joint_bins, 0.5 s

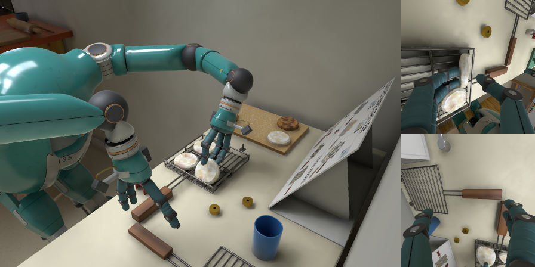R joints 149 73 -109 109 -79 71 76, 551 -193 114, 27 -2 -96, -93 24 -27, 126, tips 0 -75 146, 12 74 147, -12 74 147. L joints 110 58 -66 78 -60 78 -61, 578 70 68, -14 -54 -83, -21 -80 56, 29, tips 0 24 146, 12 -23 147, -12 -23 147. Torso joints 347. Base. Camera 832 -554 608, -34 76 -56, 91 41 0

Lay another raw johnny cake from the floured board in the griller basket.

128 128 128 128 128 128 128 255 128 128 128 128 128 128 128 128 128 132 126 120 130 115 130 134 60 128 128 128 128 128 128 128 128 128 128 128 128 128
